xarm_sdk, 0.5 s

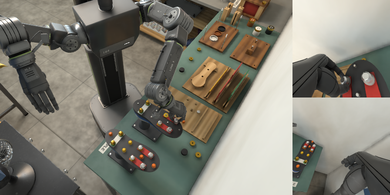R 434 -370 476, 0 0 -100, 100 0 0, 81, tips 13 -10 103, 18 89 104, 3 90 105, -11 90 102, -24 88 86. L 600 32 198, 0 1 -100, -64 -77 -1, 6, tips 11 -25 104, 13 -51 104, 5 -37 61, -8 -34 54, -18 -33 49. Base. Camera 891 -315 1015, -47 30 -83, 52 85 2
right.set_servo_cartesian([433.8, -369.6, 475.6, -179.9, -0.2, 90.0])
right.set_gripper_position(850)
right.move_thumb(12.5, -10.4, 103.3)
right.move_index(17.8, 89.0, 104.3)
right.move_middle(3.3, 89.6, 105.3)
right.move_ring(-10.6, 89.9, 102.2)
right.move_little(-23.7, 87.8, 85.8)
left.set_servo_cartesian([600.5, 32.2, 197.5, -179.5, 0.1, -39.4])
left.set_gripper_position(64)
left.move_thumb(11.3, -25.4, 104.1)
left.move_index(13.4, -51.5, 104.5)
left.move_middle(5.5, -36.8, 60.9)
left.move_ring(-8.3, -33.7, 53.8)
left.move_little(-18.0, -33.1, 49.1)
base.move(0.0, 0.0, 0.0)

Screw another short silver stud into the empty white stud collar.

right.set_servo_cartesian([433.7, -368.0, 476.1, -179.9, -0.1, 90.0])
left.set_servo_cartesian([600.2, 33.0, 197.4, -180.0, 0.0, -97.3])
left.set_gripper_position(0)
left.move_thumb(13.3, -38.4, 100.1)
left.move_index(14.4, -42.5, 100.5)
left.move_middle(5.5, -36.9, 55.0)
left.move_ring(-8.2, -33.7, 49.8)
left.move_little(-17.4, -32.9, 45.2)
base.move(0.1, -0.1, 0.0)
